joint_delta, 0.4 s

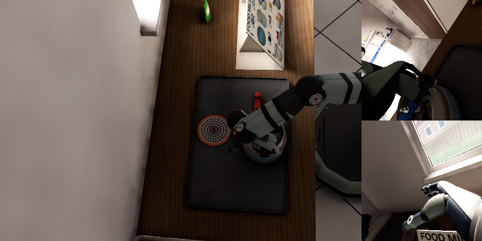R joints 149 21 -7 111 -58 12 25, 553 -108 1154, 14 97 -20, 99 -12 8, 81, tips 13 -10 103, 18 89 104, 3 90 105, -11 90 102. L joints 111 10 -30 55 -80 -87 -138, 467 360 915, 0 1 -100, 98 -18 -1, 12, tips 21 -22 91, 15 -54 93, 6 -37 53, -8 -36 46. Torso joints 696. Base. Camera 494 952 2463, 16 -40 -90, -99 -11 -13

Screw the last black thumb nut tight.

L514488488521528511468507t498506501i499494499m500500501r500500501 B500500500
